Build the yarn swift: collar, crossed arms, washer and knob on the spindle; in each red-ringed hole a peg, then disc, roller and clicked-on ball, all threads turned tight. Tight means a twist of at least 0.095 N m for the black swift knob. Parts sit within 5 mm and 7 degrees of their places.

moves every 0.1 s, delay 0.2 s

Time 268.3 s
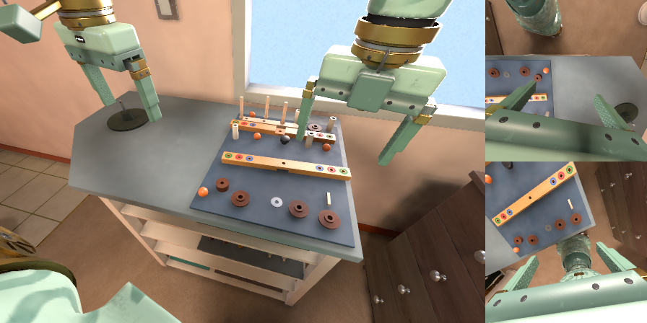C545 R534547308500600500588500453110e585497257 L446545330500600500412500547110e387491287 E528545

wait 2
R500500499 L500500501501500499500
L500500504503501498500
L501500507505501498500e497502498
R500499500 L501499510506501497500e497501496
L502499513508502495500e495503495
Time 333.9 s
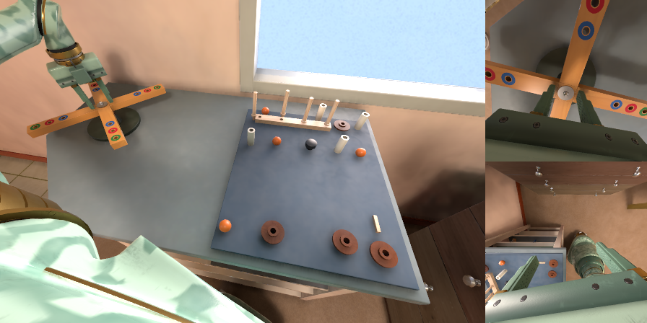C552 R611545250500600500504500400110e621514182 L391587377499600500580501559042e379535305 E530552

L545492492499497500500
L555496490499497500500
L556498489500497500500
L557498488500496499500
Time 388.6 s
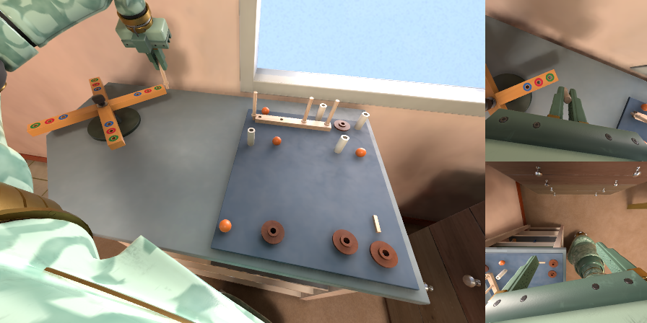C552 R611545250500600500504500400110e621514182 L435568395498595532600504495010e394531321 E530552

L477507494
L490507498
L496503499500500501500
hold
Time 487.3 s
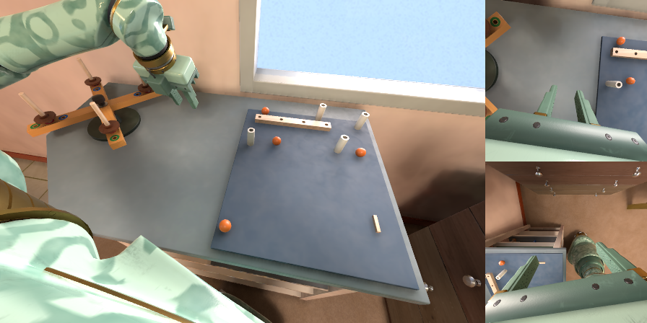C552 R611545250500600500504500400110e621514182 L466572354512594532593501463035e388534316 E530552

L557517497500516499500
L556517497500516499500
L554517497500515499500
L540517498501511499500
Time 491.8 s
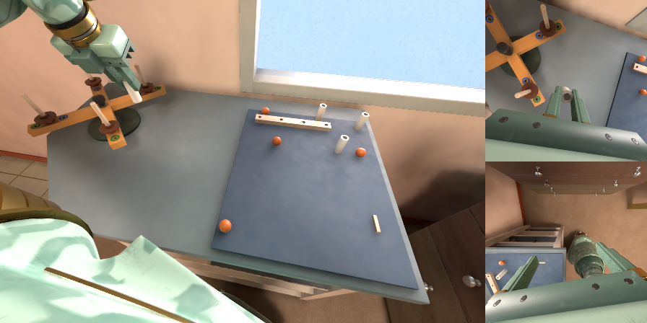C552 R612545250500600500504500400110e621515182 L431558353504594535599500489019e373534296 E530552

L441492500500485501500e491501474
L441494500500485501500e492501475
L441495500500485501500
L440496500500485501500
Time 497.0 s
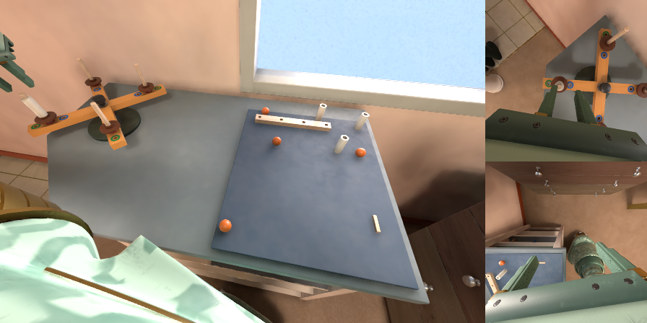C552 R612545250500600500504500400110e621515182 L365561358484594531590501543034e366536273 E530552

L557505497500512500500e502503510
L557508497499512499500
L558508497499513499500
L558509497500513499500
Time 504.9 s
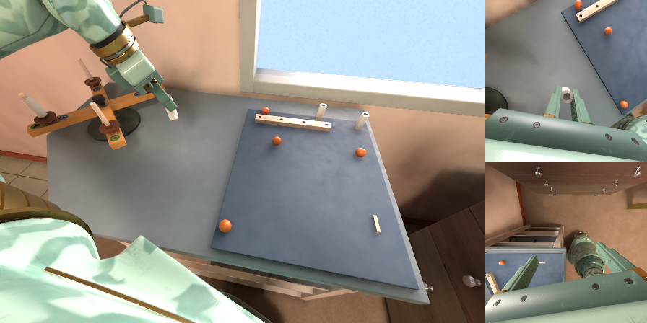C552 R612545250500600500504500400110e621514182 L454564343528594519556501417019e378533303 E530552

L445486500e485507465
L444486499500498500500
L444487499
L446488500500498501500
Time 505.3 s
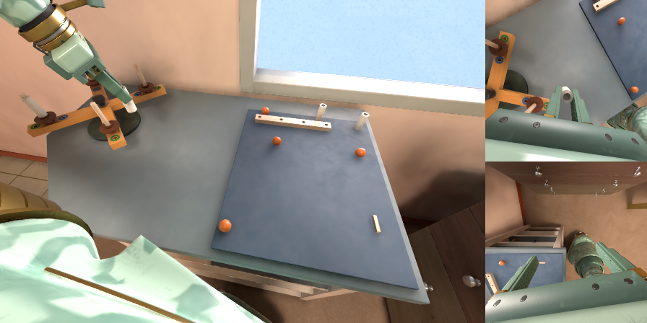C552 R612545250500600500504500400110e621515182 L432559344527594520558501418019e370535287 E530552

L450489500
L462496500500499501500
L476504500
L488505500
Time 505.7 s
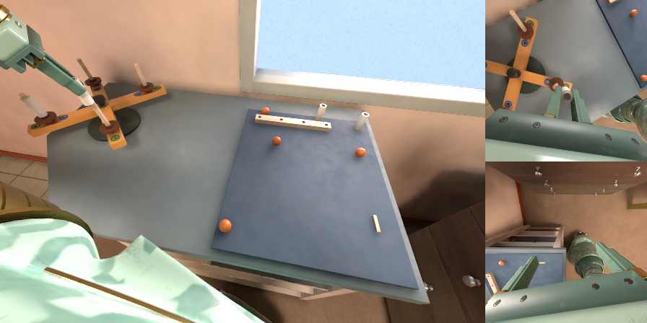C552 R612545250500600500504500400110e621515182 L411554344526594520559501420019e366535275 E530552

hold
L499500500500499500500
hold
hold
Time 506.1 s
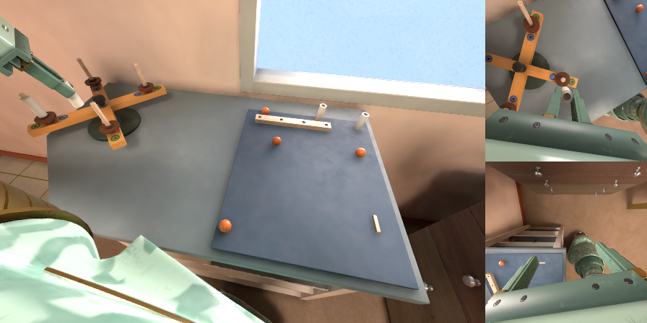C552 R612545250500600500504500400110e621515182 L407556344526595520560501420019e366534271 E530552

hold
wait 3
L504500506
L508501512e503501516
L508503513e503503516
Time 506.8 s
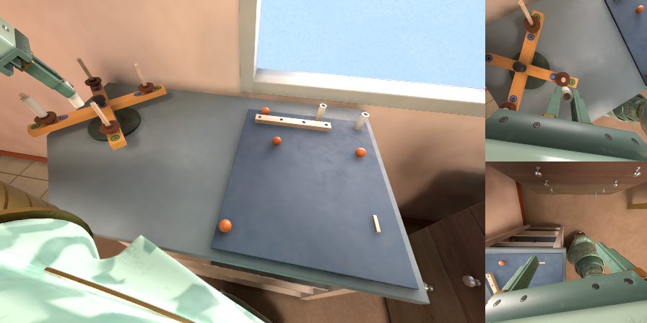C552 R612545250500600500504500400110e621515182 L407556344526595520560501420019e366534271 E530552

L506505510
L503507505
L501508501
L500508500
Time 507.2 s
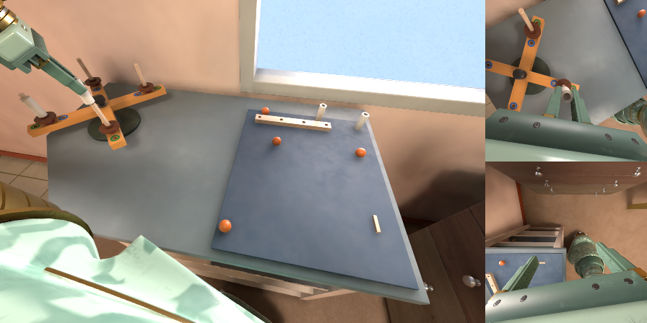C552 R612545250500600500504500400110e621514182 L410557348526595520560501420019e367535276 E530552

L500507500
L500505500
hold
hold
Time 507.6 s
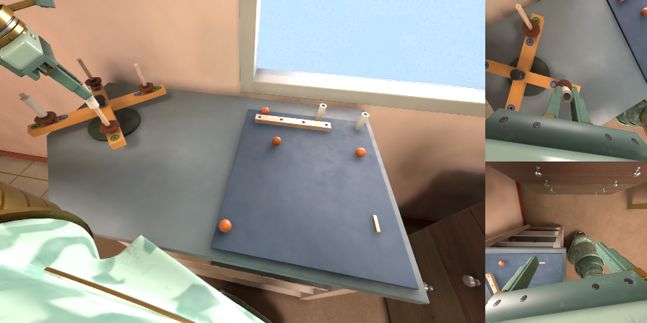C552 R612545250500600500504500400110e621515182 L410561349526595520560501420019e367536276 E530552

hold
L500508499
L500517499
L500522499
L500523499
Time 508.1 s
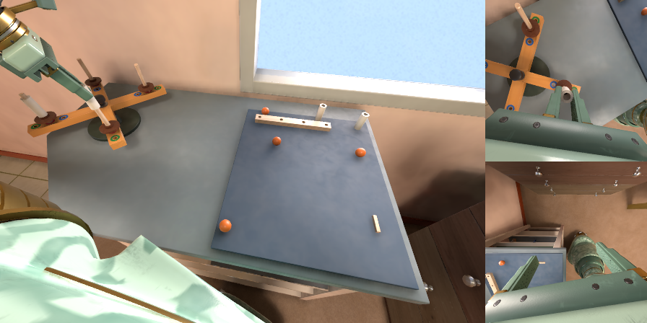C552 R612545250500600500504500400110e621515182 L410562349526595520560501420019e366536275 E530552

L499522499
L499518500
L499511500
L500504500500500500514
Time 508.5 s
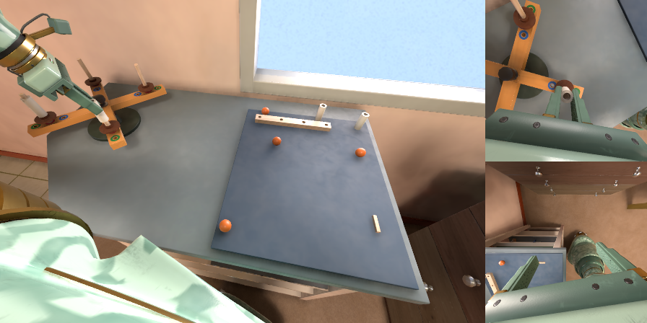C552 R612545250500600500504500400110e621515182 L410572349526594520560501420019e366537273 E530552

hold
hold
hold
L500500499
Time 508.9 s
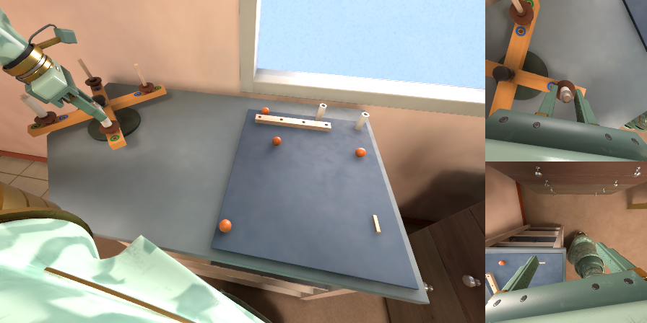C552 R612545250500600500504500400110e621515182 L410575349526594520560501420033e366538272 E530552

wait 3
L500488500e501500504
L500475500e501499506
L504461500e502495512
L510453502500500500503e503491518
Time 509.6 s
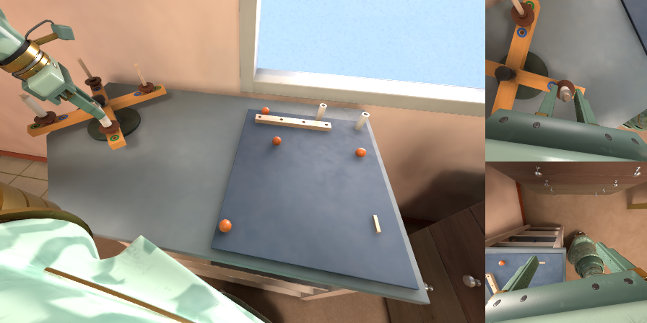C552 R611545249500600500504500400110e621514182 L410571349526594520560501420033e366537272 E530552

L525459505e507491530
L541472509501500499500
L551490512
L555503512501500498500
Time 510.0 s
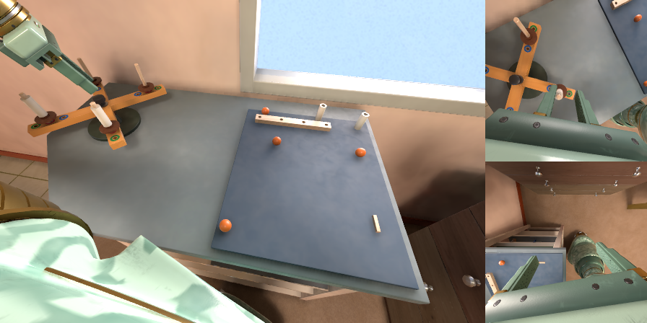C552 R612545250500600500504500400110e621514182 L417555350526594521560501420036e368535280 E530552

L556510511
L555511511501500498500
L555512512501500498500
L555513512502500498500
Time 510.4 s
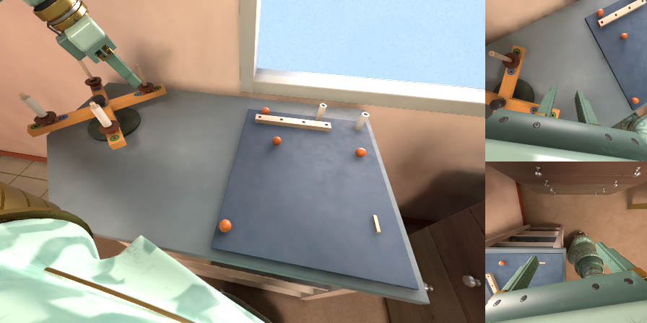C552 R612545250500600500504500400110e621514182 L437556354527594522560501420036e373533295 E530552

L555513512502500498500
L555512512502500498500
L555512512501500498500
L555512512501500498500
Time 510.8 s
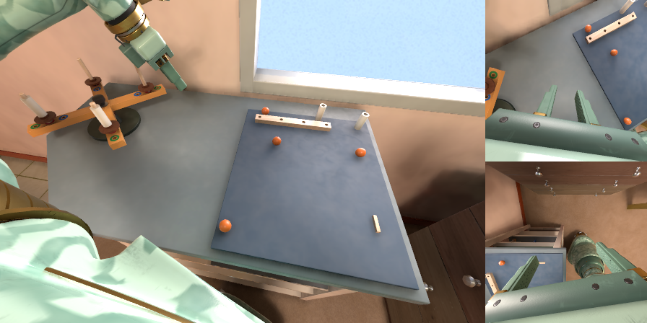C552 R611545250500600500504500400110e621514182 L463561360530592524560501420036e383533311 E530552

L555512512502500498500e539500530
L555513512502500498500
L555512512502500498500
L555513513502500498500
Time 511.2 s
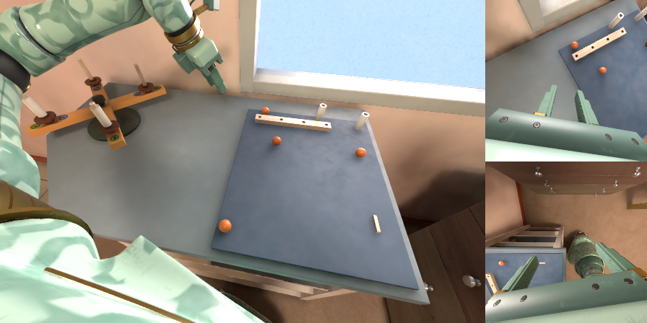C552 R611545250500600500504500400110e621514182 L486566364532591525560501420036e399533325 E530552

L554512513502500498500
L555513512502500498500
L555512512502500498500
L555512513502500498500
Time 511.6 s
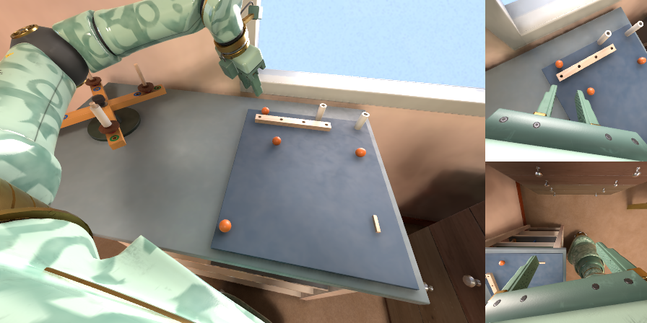C552 R611545250500600500504500400110e621514182 L509571369534590527560501420036e418535334 E530552

L554512513502500498500
L554513513502500498500
L554512512502500498500
L555512513502500498500
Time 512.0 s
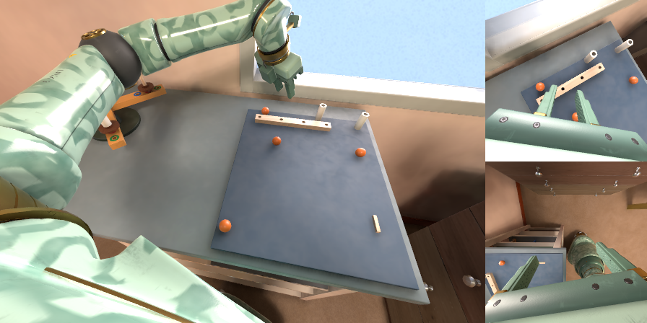C552 R611545250500600500504500400110e621514182 L529576373536589528560501420036e439537338 E530552

L553512513502500498500
L549512512502499498500
L536514508502499498500
L522515505
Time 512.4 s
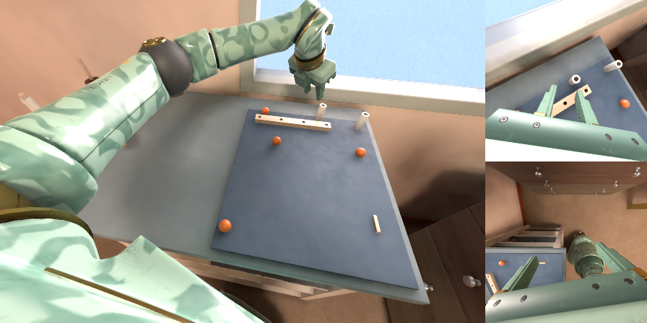C552 R611545250500600500504500400110e621514182 L555581378539588529560500420036e463540336 E530552

L509510504502500499500
hold
hold
hold
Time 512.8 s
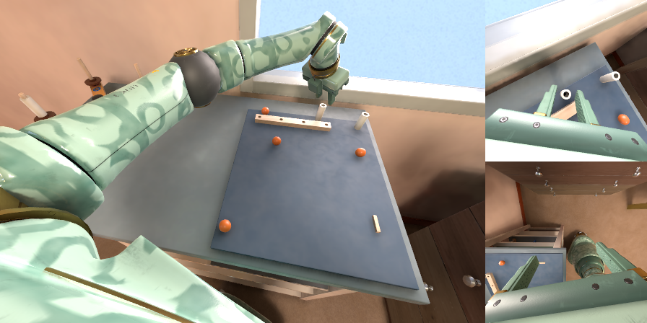C552 R611545250500600500504500400110e621514182 L563586380540587531560501420036e476542331 E530552

hold
hold
L500500500
hold
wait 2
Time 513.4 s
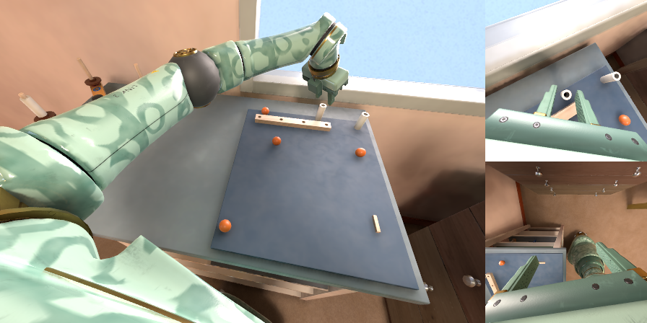C552 R611545250500600500504500400110e621514182 L563586380540586531560501420036e476542331 E530552

L500509498
L501518496
L501523497
L500521499
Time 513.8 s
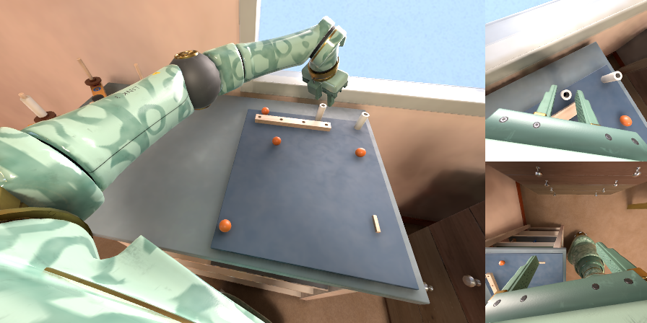C552 R611545250500600500504500400110e621514182 L563589380540586531560501420036e476543331 E530552

L499513500
L500505500
hold
hold
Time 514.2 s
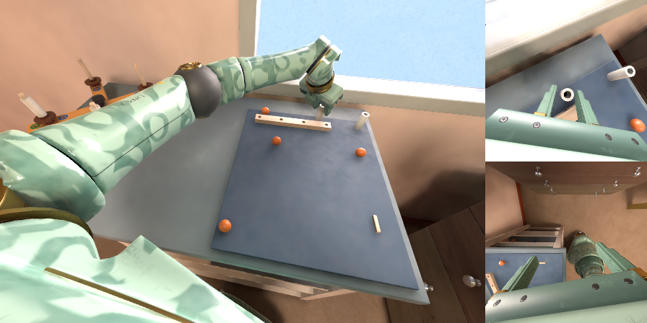C552 R611545250500600500504500400110e621514182 L564596379540586531560501420036e476547330 E530552

hold
L499499499499500500473
hold
L499499500500500500500
hold
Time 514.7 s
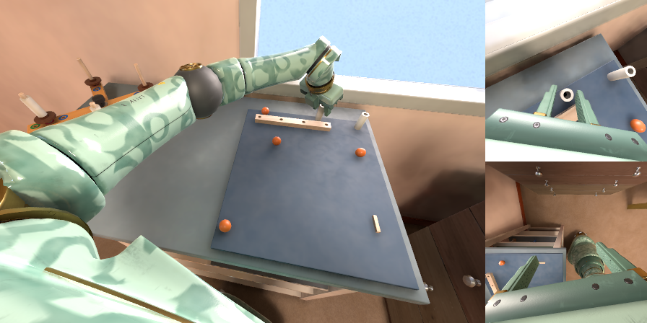C552 R611545250500600500504500400110e621514182 L564596379540586530560500420030e476547330 E530552

hold
hold
L499488499
L496476500500499500500
L483468501500497500500
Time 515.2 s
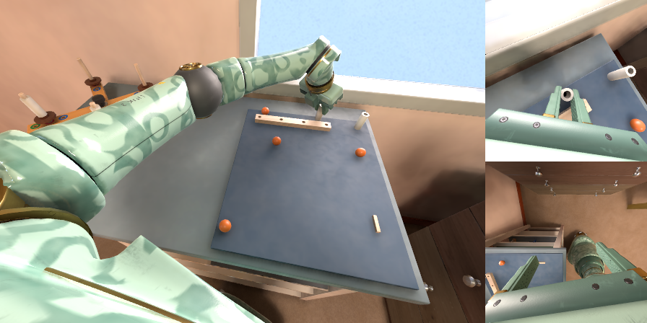C552 R611545250500600500504500400110e621514182 L564596379540587530560500420019e476547330 E530552

L467467503500495500500
L454472504500493500500
L447477505499492500500
L444480505499492501500
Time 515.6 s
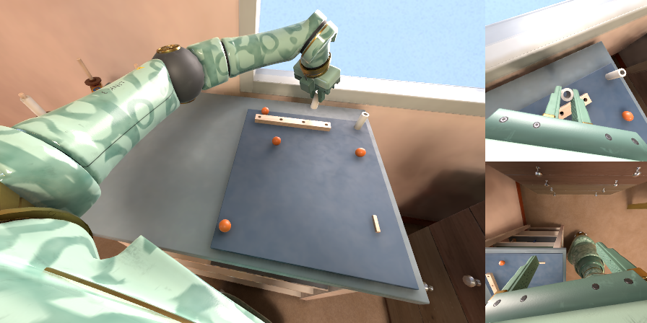C552 R611545250500600500504500400110e621514182 L555583381538586533564501423019e468542334 E530552

L444481504499492501500
L444481504499491501500
L444482505499491500500
L444482505499491500500
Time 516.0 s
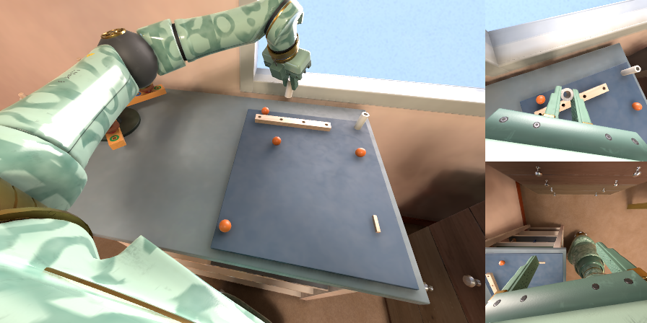C552 R611545250500600500504500400110e621514182 L535576383535586537572501430019e447537338 E530552

L443483505500491500500
L443483505500491501500
L443484505499491501500
L443485505499491501500
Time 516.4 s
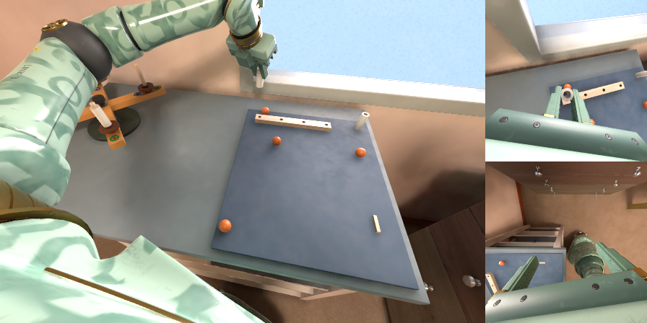C552 R611545250500600500504500400110e621514182 L509568385529586542581501442019e428534337 E530552

L443487505500491500500
L442487505500491500500
L441488505499491500500
L443488505499491500500
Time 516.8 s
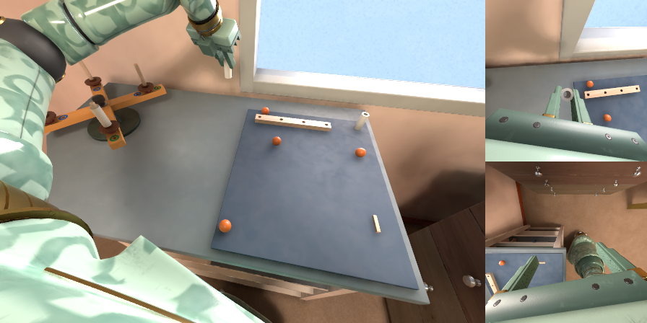C552 R611545250500600500504500400110e621514182 L489563388524586544587501451019e411532332 E530552

L443489505500491501500
L442490505500491501500
L442492504500491500500
L442492505500491500500
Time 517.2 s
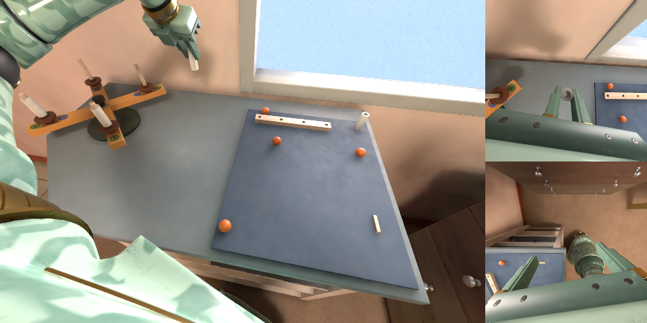C552 R611545250500600500504500400110e621514182 L465558390518587547593501463019e397531324 E530552

L442493505500490501500
L442494505500490501500
L442495505500491500500
L442495504500491500500
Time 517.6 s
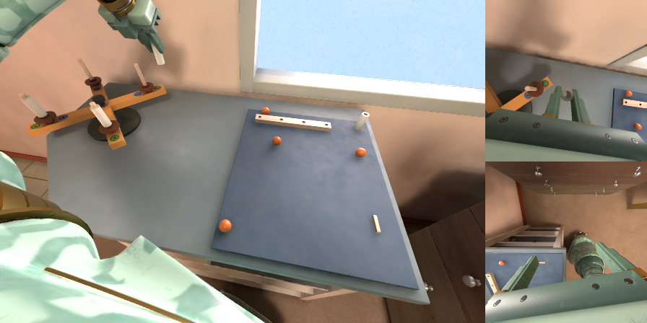C552 R612545250500600500504500400110e621514182 L441555393512587548597501475019e387532315 E530552

L441496504500491501500
L442497505501491501500
L443498505501491500500
L442498504500490500500
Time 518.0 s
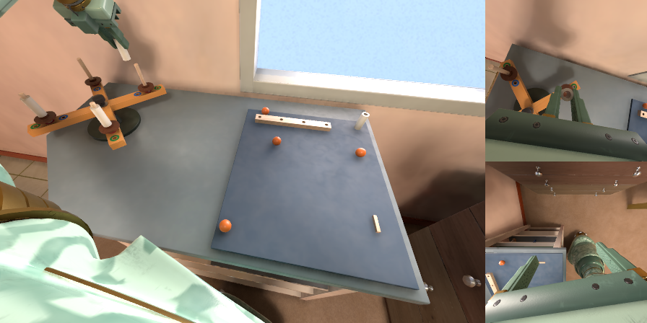C552 R612545250500600500504500400110e621514182 L413553395504587549599501490019e381532308 E530552

L441498504500490500500
L443499504500491501500
L446500504500491501500
L459504503501493501500
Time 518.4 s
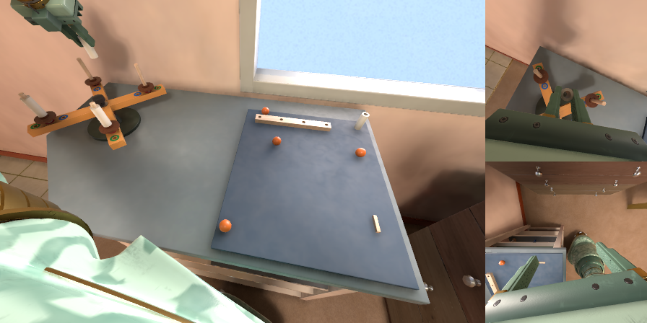C552 R612545250500600500504500400110e621514182 L389552398498587549600501503019e378533304 E530552

L475508502501496501500
L489507501500498501500
L496503500500499500500
L500500500
